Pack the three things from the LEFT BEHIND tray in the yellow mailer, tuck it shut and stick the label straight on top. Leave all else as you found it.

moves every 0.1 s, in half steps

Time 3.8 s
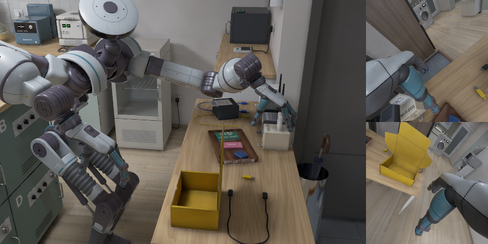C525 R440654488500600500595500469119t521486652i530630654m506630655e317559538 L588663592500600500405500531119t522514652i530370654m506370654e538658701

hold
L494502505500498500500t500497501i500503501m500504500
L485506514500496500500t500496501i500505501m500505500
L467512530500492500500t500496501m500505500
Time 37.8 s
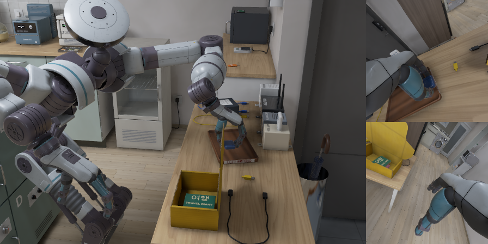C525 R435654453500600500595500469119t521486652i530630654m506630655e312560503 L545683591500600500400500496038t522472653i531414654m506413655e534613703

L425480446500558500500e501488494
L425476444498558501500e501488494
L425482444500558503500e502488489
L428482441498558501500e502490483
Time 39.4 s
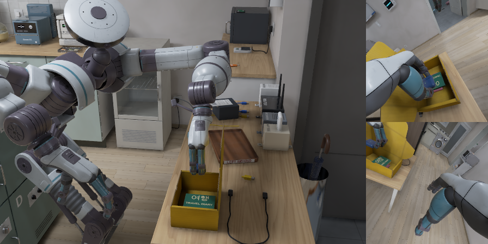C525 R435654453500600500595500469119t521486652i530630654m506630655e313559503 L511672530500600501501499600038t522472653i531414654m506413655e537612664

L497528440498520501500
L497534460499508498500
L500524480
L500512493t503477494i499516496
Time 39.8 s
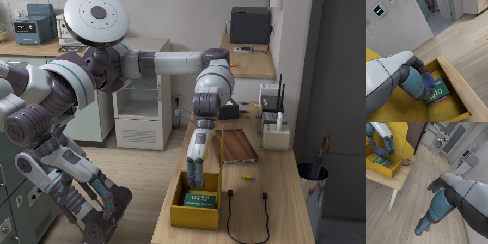C525 R435654453500600500595500469119t521486652i530630654m506630655e313559503 L510679518500600500514500599038t522472653i531414654m506413655e537617655

L500502500498500501500
hold
L500500500
hold
L500502500
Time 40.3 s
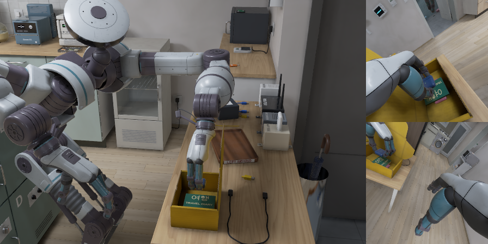C525 R435654453500600500595500469119t521486652i530630654m506630655e312559503 L510679518500600500514500599038t522472653i530414654m506413655e537618655

L503514500
L503530500e500510497
L503550500502500499500
L503560500
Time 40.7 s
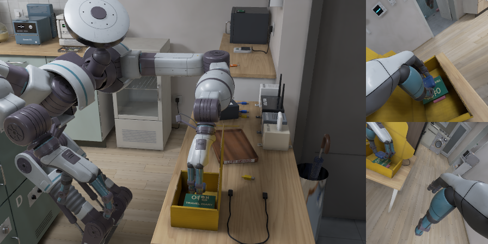C525 R435654453500600500595500469119t521486652i530630654m506630655e312560503 L511685518500600500514500599038t522472653i530414654m506413655e537620655

L502556499
L502542499t501483496i499512497m500506498
L500526500t500494499i500504499m500502499
L498512501t500501500i500499500m500499500
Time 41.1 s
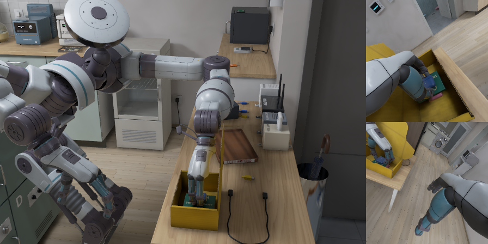C525 R435654453500600500595500469119t521486652i530630654m506630655e312560503 L511694518500600500514500599039t522473653i530413654m506413654e537626654

Le500494500
Li500499500m500499500
Lt501500500i500499500m500499500
Lt500502500i500497500m500497500
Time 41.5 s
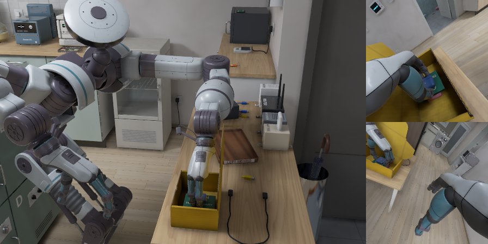C525 R435654453500600500595500469119t521486652i530630654m506630655e312559503 L511695518500600500514500599043t522474653i530411655m506411655e537625654

Lt500507500i500492500m500493500
Lt499510500i500490500m500490500
Lt499511500i500490500m500489500
Lt500510500i500491500m500490500
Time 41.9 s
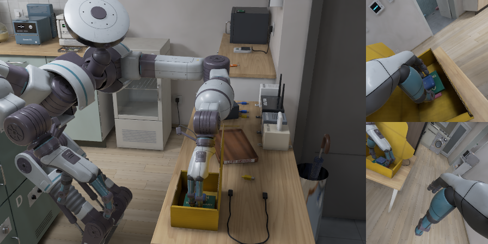C525 R435654453500600500595500469119t521486652i530630654m506630655e312560503 L511695518500600500514500599063t521484653i530401655m506401655e537625654

Lt500506500m500494500
R500494500e493506498 L502492499e500518503
R500482500e485508494 L502480499e496534505
R500470500e481502492 L501470502e492532506
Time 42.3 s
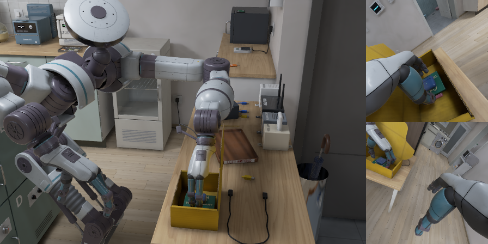C525 R435652453500600500595500469119t521486652i530630654m506630655e311561502 L511693518500600500514500599074t521489653i530395655m506395655e537629654

R500458500e481494492 L500458500e491520504
R500450500499500498500e482490493 L500450500499500498500e490512503
R500450500e485484494 L500450500e488502501
R500452500e488478494 L500452500e490492500
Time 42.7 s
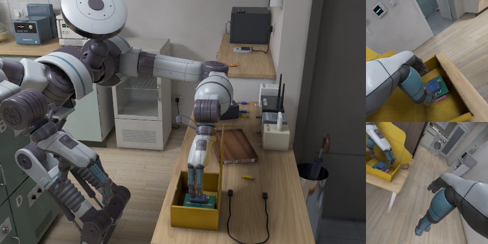C525 R435644453501600499595499469119t521486652i530630654m506630655e307559501 L511684518501600500514500599074t521489653i530395655m506395655e535631655

R500460500e492474493 L500460500e489486498
R500460500e494472492 L500460500e489484498
R499458498e492470493 L500458500e489480498
R499454498e492470493 L500454500e489478498
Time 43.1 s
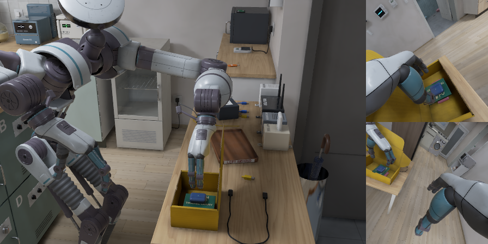C525 R435633453501600499595499469119t521486652i530630654m506630655e306553499 L511673518501600500514500599074t521489653i530395655m506395655e532628655

R500454500e492470493 L500454500e488478497
R500456500e492470493 L500456500e488476497
R500458500e492470493 L500458500e486474498
R500458500e492468493 L500456500e486472498
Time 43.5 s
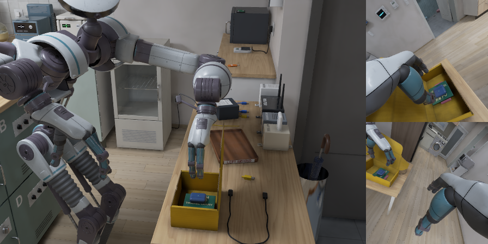C525 R435624453501600499595499469119t521486652i530630654m506630655e304547498 L511664518501600500514500599074t521489653i530395655m506395655e530623655

R500456500e494468492 L500456500e486472498
R500458500e492468493 L500458500500500497500e483474498
R500462500e493468490 L500462500e482474499
R500460500e492468489 L500460500500500500500e480472500
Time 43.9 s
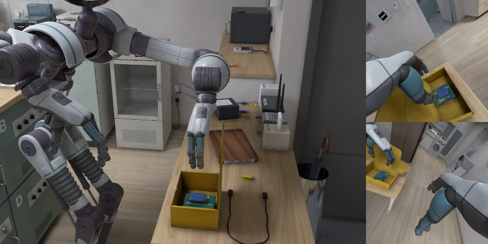C525 R435615453501600500595499469119t521486652i530630654m506630655e303540496 L511655518502600500514500599074t521489653i530395655m506395655e527617655

R500458500e493468488 L500460500e477474500
R500462500e493466488 L500464500e473480498
R500472500e495468484 L498476501e469486498
R503486500e500476483 L497488500501500502500e470496497
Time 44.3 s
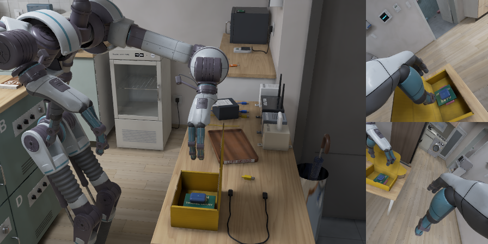C525 R435607453501600500595499469119t521486652i530630654m506630655e302533493 L511647518501600500514500599074t521489653i530395655m506395655e521612654

R502498499501500502500e504486489 L497502500e479514496
Re505496496 L500512500501500502500
hold
hold
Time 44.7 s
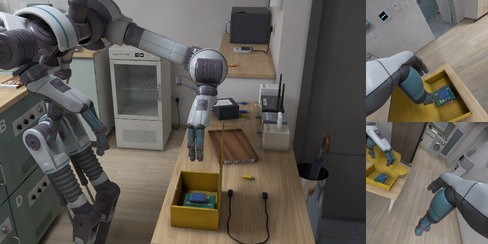C525 R435608453500600500595500469119t521486652i530630654m506630655e302532491 L511649518500600501514500599074t521489653i530395655m506395655e518615654

hold
R509504506497492500500t500501500i500499500m500499500 L504494512500506497500t500496500i500501500m500501500
R524510509497480500500t500504501i500496501m500495500 L514492525501516494500t500495500i500505500m500505500
R546520518496466498500t500508501i500493501m500492500 L531488544500530490500t500493500i500504500m500502500
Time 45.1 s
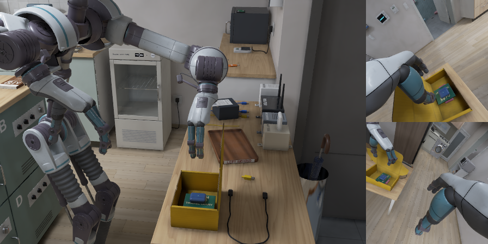C525 R437608454500600499597500475119t521488652i530627654m506629654e304534489 L512648521502600501519499598070t522487653i530397655m506396655e519614656

R562526523494454499500t500510501i500491501m500490500 L544488562500542487500t500499500i500501500
R572530526494446499500t500510500i500490500m500490500 L552488576504548485500t500499500i500501500m500501500
R573530528494442499500t500510500i500490500m500489500 L557492580505552484500t500492499i500506499m500504499
R572532529493442498500t500510500i500490500m500489500 L555500574504550485500t499500500i500501500m500501500
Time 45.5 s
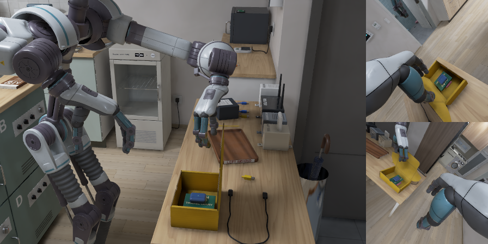C525 R451615459502600496599498512093t522501653i530614655m506615654e314548477 L522646535513599499550494586062t522482653i530401654m506399654e521611665

R572532529493444498500t500511500i500490500m500489500 L550508560502544486500t500502500m500501500
R573532528493444498500t500511500i500490500m500489500 L536510541503532490500e506488518
R573532528494442499500t500503500i500499500m500499500 L522506523504518495500
R573534528494442499500t500513500i500493500m500496500 L509502508
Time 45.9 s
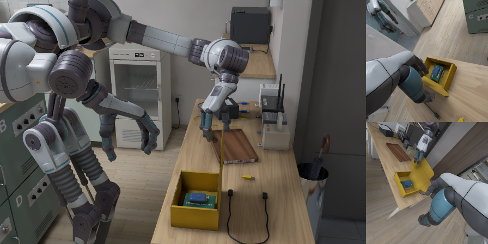C525 R467622465506600492586499551070t522513653i530604655m506603655e331564465 L530647545520598496569489572064t521484653i530400655m506400654e522609670

R572532526494444499500t500501500i500498500 L503500500502502499500
R572532526493444498500i500501500m500499500
R572532529492444499500t500497500i500500499m500499500
R572532529492444499500i500498500m500499500
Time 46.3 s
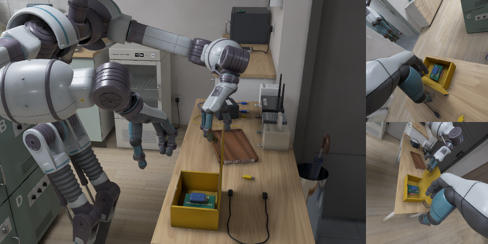C525 R482629471511599492558501582067t521515653i530602655m506602655e353581459 L531647545521598497569488571064t521484653i530400655m506400654e522609670

R573532528493444500500t500501500e620568493
R573532528494444499500i500499500
R573532528492444499500
R572534526492444499500
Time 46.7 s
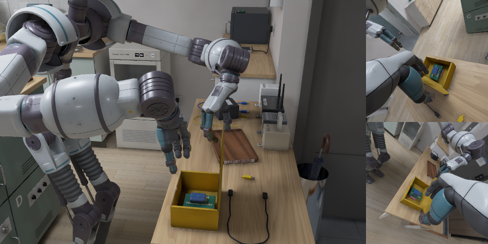C525 R497636477516599493520504598065t521515653i530600655m506601655e379595459 L531647545521598497569488571064t521484653i530400655m506400654e522609670

R572530526492444499500
R573532528492444499500
R572532526492444499500e617520530
R568530524492448499500
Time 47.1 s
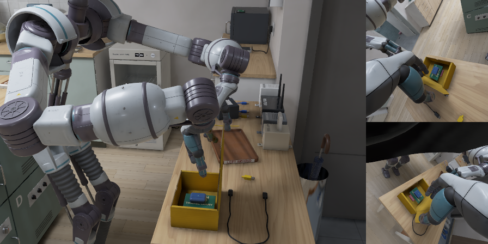C525 R513643483520598496478508597064t521516653i530600655m506601655e404603464 L531648545520598497569488571064t521484653i530400655m506400654e522609670

R558524521493454500500
R539518516493470500500
R522508506494484499500
R507504500497494500500
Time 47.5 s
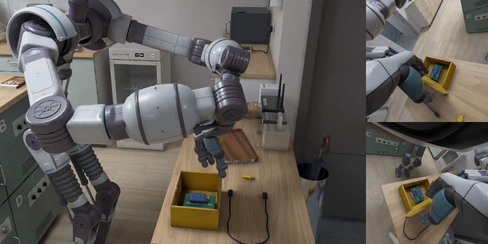C525 R522647486521598497455512589064t521516653i530600655m506601655e418604469 L531648545520598497569488571064t521484653i530400655m506400654e522609670

hold
hold
hold
hold
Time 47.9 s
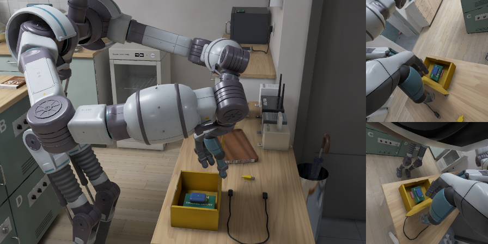C525 R522647486521598497455512588064t521516653i530600655m506601655e419604469 L531647545520598497569488571064t521484653i530400655m506400654e522609670

hold
hold
L501500502
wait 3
R504508499 L502508499
